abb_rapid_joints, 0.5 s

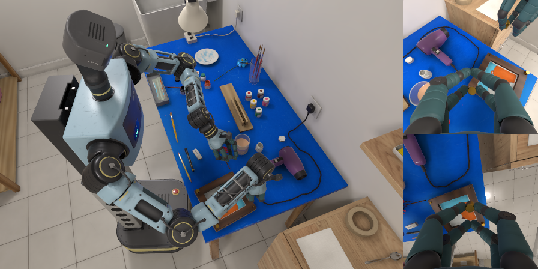R joints 50 29 -47 85 53 -104 120, 526 -183 188, -1 0 -100, 14 -99 0, 10, tips 19 -14 131, 19 12 130, -19 6 130, -19 -6 130. L joints 51 32 -81 118 22 -68 146, 461 -18 190, 57 -35 -74, -53 -85 0, 0, tips 18 6 131, 19 -7 131, -19 -12 131, -19 16 131. Torso joints 760. Base. Camera 374 -581 1185, -3 56 -83, 100 -2 -5
T_ROB_R: MoveAbsJ [49.9,28.6,-46.8,84.5,52.7,-104.2,119.7], vmax, fine, tool0;
T_ROB_R: g_MoveTo 9.9;
T_ROB_R: Set_thumb [18.6,-14.2,130.6];
T_ROB_R: Set_index [18.6,11.9,130.5];
T_ROB_R: Set_middle [-18.6,5.6,130.1];
T_ROB_R: Set_ring [-18.6,-5.8,130.0];
T_ROB_L: MoveAbsJ [51.4,31.6,-80.5,117.8,21.9,-68.4,145.6], vmax, fine, tool0;
T_ROB_L: g_MoveTo 0.0;
T_ROB_L: Set_thumb [18.4,6.3,130.8];
T_ROB_L: Set_index [18.6,-7.0,130.6];
T_ROB_L: Set_middle [-18.6,-11.6,131.1];
T_ROB_L: Set_ring [-18.6,16.3,130.9];
Set_torso [760.1];
Set_base [0.0,0.0,0.0];

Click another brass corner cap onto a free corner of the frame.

T_ROB_R: MoveAbsJ [49.9,28.7,-46.7,84.5,52.7,-104.2,119.6], vmax, fine, tool0;
T_ROB_R: g_MoveTo 0.0;
T_ROB_R: Set_thumb [18.6,-6.8,128.3];
T_ROB_R: Set_index [18.6,-0.8,124.8];
T_ROB_R: Set_middle [-18.6,-5.0,124.6];
T_ROB_R: Set_ring [-18.6,4.2,124.5];
T_ROB_L: MoveAbsJ [51.4,31.4,-80.5,117.7,21.9,-68.5,145.6], vmax, fine, tool0;
T_ROB_L: Set_thumb [18.4,4.8,130.1];
T_ROB_L: Set_index [18.6,-4.0,129.3];
T_ROB_L: Set_middle [-18.6,-6.6,129.4];
T_ROB_L: Set_ring [-18.6,11.2,129.3];
